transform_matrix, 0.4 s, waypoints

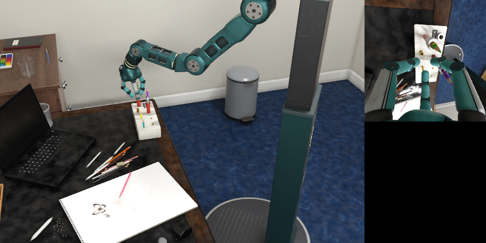R 610 -32 141, -13 -10 -99, -98 -14 14, 27, tips 0 -22 152, 19 11 152, -19 11 152. Base. Camera -239 1485 1145, 32 -77 -56, -93 -37 -1
matrix: 0.149 -0.980 -0.129 0.610 -0.985 -0.137 -0.101 -0.032 0.082 0.142 -0.986 0.141; gripper: 0.027; thumb: 0.000 -0.022 0.152; index: 0.019 0.011 0.152; middle: -0.019 0.011 0.152
base: 0.000 0.000 0.000

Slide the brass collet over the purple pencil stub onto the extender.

matrix: 0.157 -0.980 -0.121 0.611 -0.984 -0.146 -0.098 -0.032 0.078 0.134 -0.988 0.073
